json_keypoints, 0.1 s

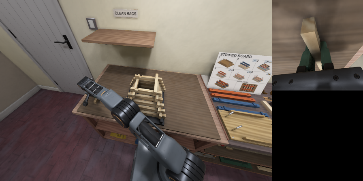R 399 567 832, 26 3 -97, -10 100 0, 16. Base. Camera 17 182 1398, 66 13 -74, 20 -98 0
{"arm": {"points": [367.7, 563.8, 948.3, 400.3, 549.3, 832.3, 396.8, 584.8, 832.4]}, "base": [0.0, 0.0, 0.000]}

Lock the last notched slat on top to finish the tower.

{"arm": {"points": [367.9, 562.9, 962.1, 399.7, 556.2, 846.2, 397.7, 576.3, 846.2]}}
